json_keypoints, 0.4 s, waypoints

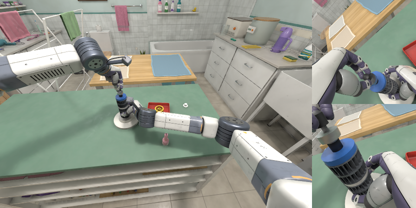R 618 123 909, 27 78 -57, 94 -33 0, 49, tips 16 13 124, 24 76 125, 6 77 125, -10 43 56, -22 42 51. L 616 129 1060, 0 0 -100, -99 11 0, 8, tips 15 -36 125, 24 -61 126, 6 -58 125, -10 -41 57, -21 -41 52. Base. Camera 132 -7 1387, 74 -7 -67, -9 -100 0
{"right": {"points": [585.9, 29.9, 977.2, 586.1, 134.3, 908.9, 650.8, 111.7, 908.9], "thumb": [15.9, 13.0, 124.2], "index": [23.8, 76.5, 125.2], "middle": [6.4, 76.8, 125.2], "ring": [-10.3, 42.9, 55.8], "little": [-21.9, 41.6, 50.7]}, "left": {"points": [615.4, 129.0, 1180.5, 601.6, 130.1, 1060.5, 629.6, 127.1, 1060.5], "thumb": [15.3, -36.4, 124.6], "index": [23.9, -60.7, 125.6], "middle": [5.8, -58.5, 125.1], "ring": [-10.2, -41.4, 57.4], "little": [-21.4, -40.8, 52.2]}, "base": [0.0, 0.0, 0.000]}

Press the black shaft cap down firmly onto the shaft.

{"right": {"points": [586.2, 29.9, 975.0, 593.1, 131.6, 906.2, 644.0, 113.8, 906.2], "thumb": [15.6, 36.0, 120.2], "index": [22.6, 65.7, 123.4], "middle": [5.8, 65.9, 122.4], "ring": [-10.5, 43.2, 55.6], "little": [-21.2, 40.8, 51.2]}, "left": {"points": [615.6, 129.0, 1177.2, 601.7, 130.2, 1057.1, 629.8, 127.2, 1057.2], "thumb": [15.3, -34.8, 124.7], "index": [23.9, -61.2, 125.6], "middle": [5.8, -59.0, 125.1], "ring": [-10.4, -41.6, 57.3], "little": [-20.9, -40.3, 52.5]}, "base": [0.0, -0.1, 0.000]}
